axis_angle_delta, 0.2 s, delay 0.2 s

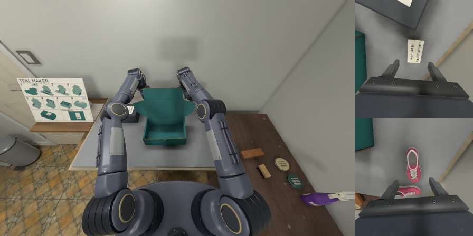R 690 -80 1006, 8 -19 -98, 92 38 0, 82. L 713 208 988, 7 -19 -98, 94 33 0, 78. Base. Head 0 50. Camera 52 1 1586, 64 0 -77, 0 -100 0

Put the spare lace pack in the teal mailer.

right position: 0.0 0.0 0.0
left position: 0.0 0.1 -4.0; rotation: -0.07 0.17 -0.98 0.5
base: 0.0 0.0 0.0
